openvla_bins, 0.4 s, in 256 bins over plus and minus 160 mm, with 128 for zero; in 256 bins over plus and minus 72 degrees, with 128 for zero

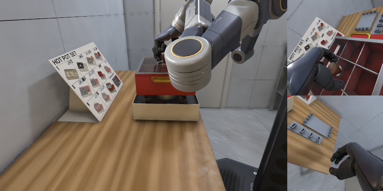R 303 -297 1176, 5 90 43, -96 -8 28, 14, tips 15 32 125, 24 61 126, 6 61 125, -10 40 66, -22 39 60. L 92 -151 708, -2 90 43, 75 30 -58, 58, tips 15 -7 124, 23 -80 126, 6 -79 125, -10 -41 63, -22 -40 56. Base. Camera 399, -5 -90 -43

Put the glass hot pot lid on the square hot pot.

128 128 128 128 128 128 39 128 128 128 128 128 128 128 128 128 128 128 128 128 128 128 125 108 115 128 128 128 191 129 130 128 128 122 128 128 121 128 128 128 130 128 128 130 128 128 128
